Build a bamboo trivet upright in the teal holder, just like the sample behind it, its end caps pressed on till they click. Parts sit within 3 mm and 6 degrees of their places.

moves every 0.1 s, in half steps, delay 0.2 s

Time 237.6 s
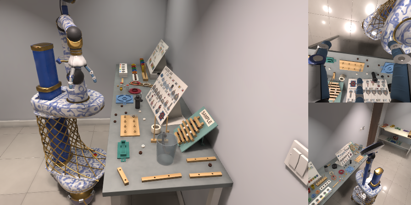C526 R403604514500600500524500597142t500418647i571541647m429541647e363538585

hold
B501497505
B504489518
B507479535
B511470550
B514464561
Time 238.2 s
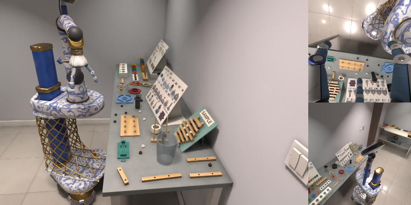C526 R406603513500600500521500598142t500418647i571541647m429541647e363538584

B516460568
B516460568
B514463563
B512469553
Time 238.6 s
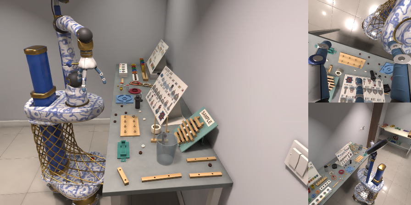C526 R423604505500600500500500600142t500418647i571541647m429541647e367538565

B508477539
B504487522
hold
hold
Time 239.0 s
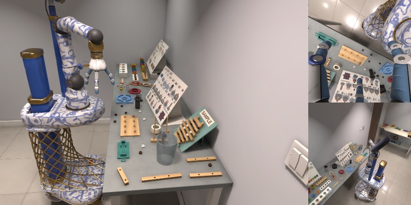C526 R433604503500600500488500599142t500418647i571541647m429541647e370538556

hold
hold
hold
hold
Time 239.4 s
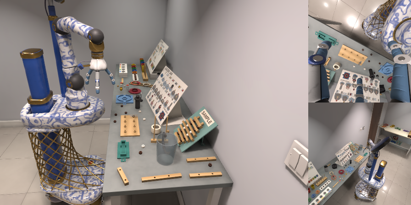C526 R433604503500600500488500599142t500418647i571541647m429541647e370538556

R500502500e500488500
Re502476500
Re502466498
Re504464498
Re504462498
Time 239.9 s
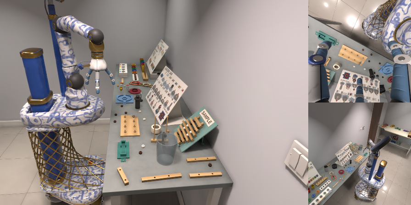C526 R433604503500600500488500599142t500418647i571541647m429541647e371534556

Re506460498
Re506462498
R500498500e506466498
Re504474498
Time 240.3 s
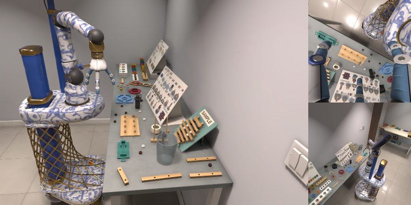C526 R433604503500600500488500599142t500418647i571541647m429541647e371527555

hold
Re502492498
hold
hold
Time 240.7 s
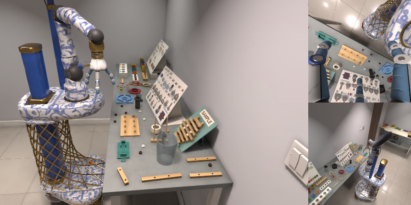C526 R433604503500600500488500599142t500418647i571541647m429541647e372522555

hold
hold
R514502496500510500500
R528506490500524500500
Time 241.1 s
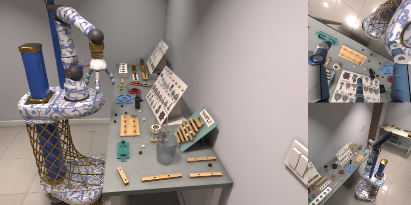C526 R433604503500600500488500599142t500418647i571541647m429541647e373521555

R542510484500544500500
R548510482500558500500t500503500i498499500m502499500
R548510482500568500500t500508500i493496500m507496500
R546510484500572500500t500512500i490494500m510494500
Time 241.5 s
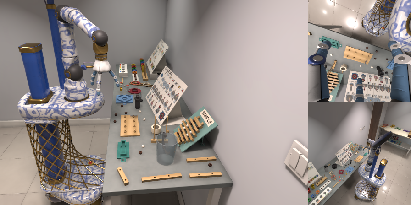C526 R439605501500600500511500599142t500418647i571541647m429541647e378521553

R542510484498574498500t500511500i491495500m509495500
R540510486498574498500t500508500i491495500m509495500
R538508486500574500500t500506500i491495500m509495500
R538508486500574500500t500505500i491495500m509495500
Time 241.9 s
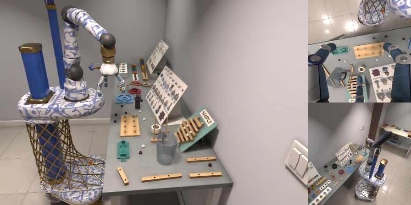C526 R449608497500600500560500580123t500431647i560535647m440535647e388522549

R538508486500574498500t500505500i491495500m509495500
R538508488500574498500t500506500i491495500m509495500
R538508486500574500500t500507500i491494500m509495500
R540510486500574500500t500508500i490494500m510494500
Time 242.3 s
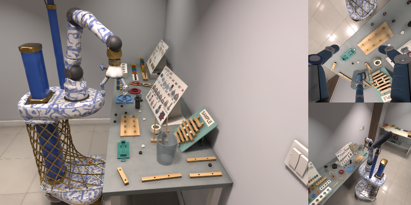C526 R457609494500600500592500538103t500438647i550529647m450529647e396523546

R542510486500576500500t500508500i490494500m510494500
R540510484498574500500t500508500i490494500m510494500
R542510484498574498500t500508500i489494500m510494500
R546510484500574498500t500509500i489494500m511494500
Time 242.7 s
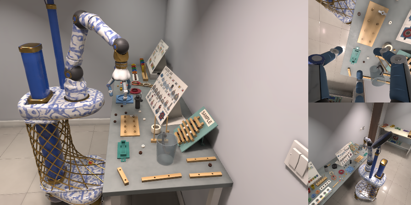C526 R465611491499600501599501484079t500447647i539522647m461523647e405526543

R548510482500574498500t500511500i489494500m511494500
R552512480500574500500t500512500i489494500m511494500
R558514480500574500500t500513499i495497499m505497499
R564516478498574498500t500513499i496497499m505497499
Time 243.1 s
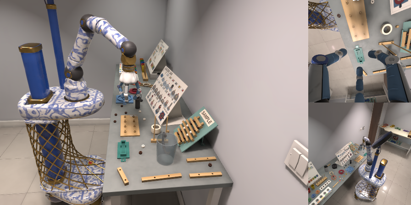C526 R476614487499600501572501431050t500460647i525515647m474515647e418532540

R574518472498576498500t500507499m502499499
R582520468498574498500t500502499i493496498m507496498
R594522464500566500500t500501500i499500500m501499500
R596524464500552500500t500504501
